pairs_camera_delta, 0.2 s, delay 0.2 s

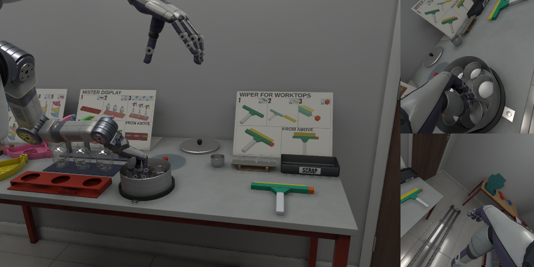R -60 -166 719, 4 94 33, 98 3 -20, 96, tips 15 -12 123, 21 106 124, 4 106 125, -13 107 122, -28 104 102. L -224 163 1188, 2 96 26, -76 18 -63, 0, tips 14 -41 124, 24 -53 125, 6 -54 125, -10 -43 56, -22 -42 51. Base. Camera 583, -4 -94 -33

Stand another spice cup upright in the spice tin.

R: position x=+0 y=+0 z=+0 | L: position x=+2 y=+1 z=-1 thumb thumb_x=+1 thumb_y=-11 thumb_z=-4 index index_x=-2 index_y=+6 index_z=-3 middle middle_x=+0 middle_y=+5 middle_z=-2 ring ring_x=+0 ring_y=+0 ring_z=+0 little little_x=+1 little_y=+0 little_z=+0
